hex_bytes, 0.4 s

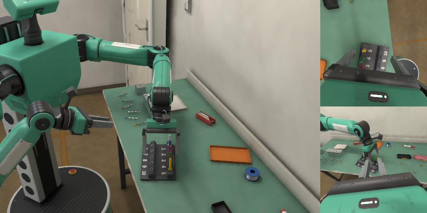R -167 557 828, 82 39 43, 51 -13 -85, 25. L 10 742 915, 0 93 -36, -100 0 0, 110. Camera 857, 0 51 86, 100 -1 0

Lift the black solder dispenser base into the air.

800800800800800800C607E580B84F800800800000
